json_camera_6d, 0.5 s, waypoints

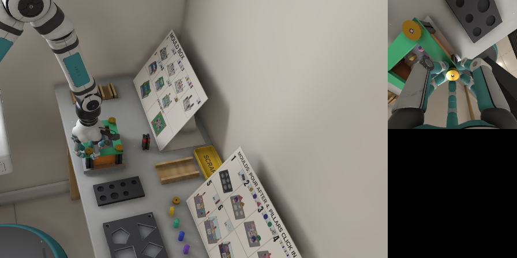R -363 73 1559, -15 68 72, -95 11 -31, 35, tips 0 -25 146, 25 -8 146, 16 21 147, -15 21 146, -24 -8 146. Base. Camera 1335, 15 -68 -72
{"arm": {"position": [-0.363, 0.073, 1.559], "rotation": [0.285, 0.727, -0.625, -0.946, 0.109, -0.305], "gripper": 0.035, "thumb": [0.000, -0.025, 0.146], "index": [0.025, -0.008, 0.146], "middle": [0.016, 0.021, 0.147], "ring": [-0.015, 0.021, 0.146], "little": [-0.024, -0.008, 0.146]}, "base": [0.000, 0.000, 0.000]}

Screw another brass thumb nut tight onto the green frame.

{"arm": {"position": [-0.364, 0.073, 1.559], "rotation": [0.277, 0.727, -0.628, -0.948, 0.102, -0.301], "gripper": 0.026, "thumb": [0.000, -0.021, 0.146], "index": [0.021, -0.006, 0.146], "middle": [0.013, 0.017, 0.147], "ring": [-0.012, 0.018, 0.146], "little": [-0.020, -0.007, 0.146]}, "base": [0.000, 0.000, 0.000]}
